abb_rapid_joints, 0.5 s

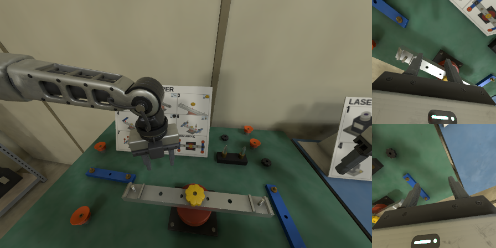R joints 79 90 -68 116 -85 101 -135, 331 -409 171, 0 0 -100, -31 -95 0, 70. L joints 109 37 -104 124 -79 80 -77, 337 103 142, 0 0 -100, 33 -94 0, 55. Torso joints 417. Base. Head 5 38. Camera 126 8 454, 79 7 -61, 9 -100 0
T_ROB_R: MoveAbsJ [79.4,89.8,-67.6,116.3,-84.6,100.7,-135.0], vmax, fine, tool0;
T_ROB_R: g_MoveTo 69.9;
T_ROB_L: MoveAbsJ [109.0,36.6,-103.9,123.7,-78.6,79.8,-76.5], vmax, fine, tool0;
T_ROB_L: g_MoveTo 54.7;
Set_torso [417.1];
Set_base [0.0,0.0,0.0];
Set_head [5.4,37.6];

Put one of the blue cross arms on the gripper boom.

T_ROB_R: MoveAbsJ [79.3,89.8,-67.7,116.4,-84.7,100.5,-134.9], vmax, fine, tool0;
T_ROB_L: MoveAbsJ [110.1,50.3,-109.5,124.0,-81.9,79.7,-67.6], vmax, fine, tool0;
Set_torso [417.9];
Set_base [-0.1,0.0,0.0];
